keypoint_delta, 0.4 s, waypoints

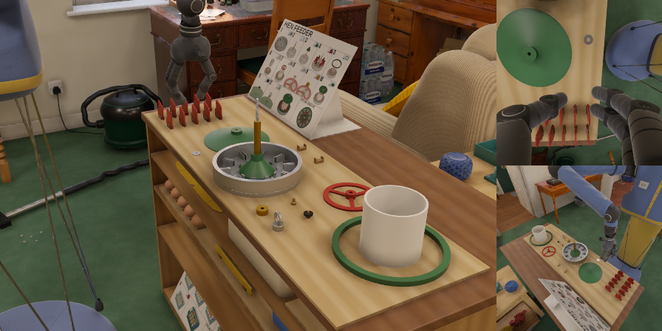R -170 553 1536, -6 99 9, -93 -3 -38, 36, tips 0 -30 177, 15 28 178, -15 29 178. Base. Camera 706, 0 46 89, 100 1 0

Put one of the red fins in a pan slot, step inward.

R413554606510500483521503480t500500500i500500500m500499500 B500500500
